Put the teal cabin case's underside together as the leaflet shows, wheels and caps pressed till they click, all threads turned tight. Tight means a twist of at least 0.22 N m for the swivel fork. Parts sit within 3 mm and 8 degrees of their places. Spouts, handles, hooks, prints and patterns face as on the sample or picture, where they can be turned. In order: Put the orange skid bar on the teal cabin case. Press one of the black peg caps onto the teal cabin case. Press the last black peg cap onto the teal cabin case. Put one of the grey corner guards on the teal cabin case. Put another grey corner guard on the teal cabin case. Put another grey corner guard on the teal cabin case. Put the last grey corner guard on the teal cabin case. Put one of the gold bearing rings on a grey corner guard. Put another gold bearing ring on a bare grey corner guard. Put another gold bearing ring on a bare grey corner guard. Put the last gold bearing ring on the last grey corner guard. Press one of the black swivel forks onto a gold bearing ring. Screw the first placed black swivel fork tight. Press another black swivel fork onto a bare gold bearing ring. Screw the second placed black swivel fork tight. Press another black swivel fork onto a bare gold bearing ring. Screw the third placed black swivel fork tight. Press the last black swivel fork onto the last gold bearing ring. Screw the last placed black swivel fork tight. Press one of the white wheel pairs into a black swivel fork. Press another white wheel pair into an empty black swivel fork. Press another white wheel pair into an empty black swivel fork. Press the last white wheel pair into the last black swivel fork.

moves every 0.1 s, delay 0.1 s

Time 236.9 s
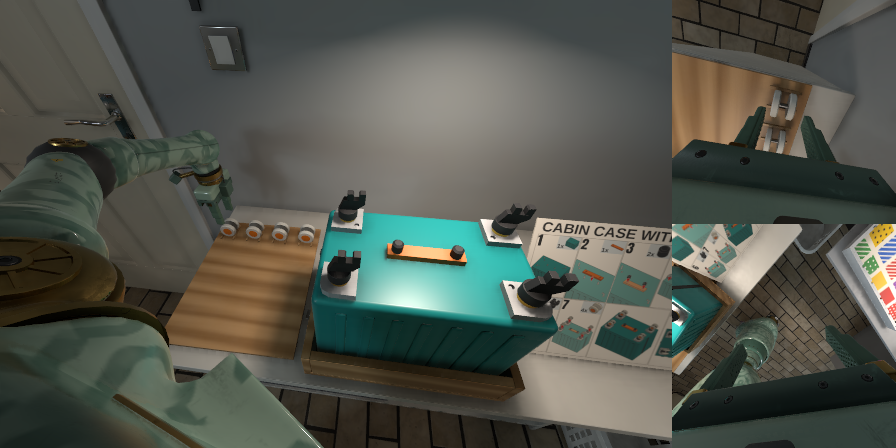C545 R629533236501600500579499439110e570514261 L417638394498600499512501599050e409555329 E538545

L502526499e512511505
L501530499
L500524500
L500515499
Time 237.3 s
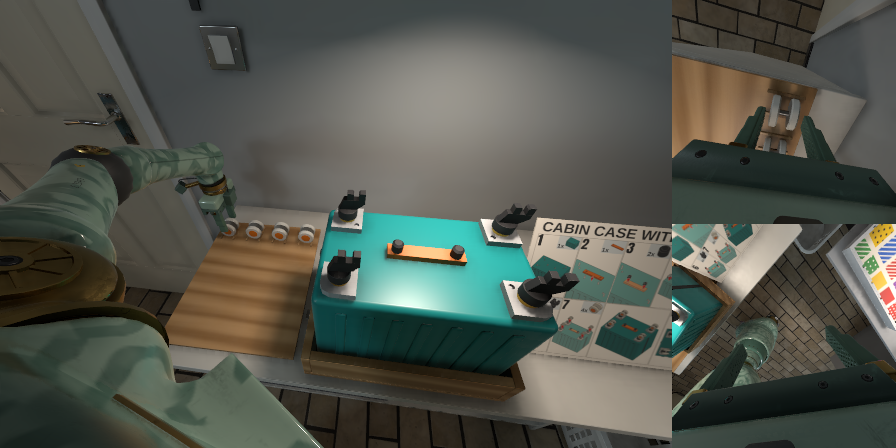C545 R629533236501600499579499439110e570513261 L417647394498600499512502599050e413559331 E538545

L499507499
hold
hold
L500499500500501500460
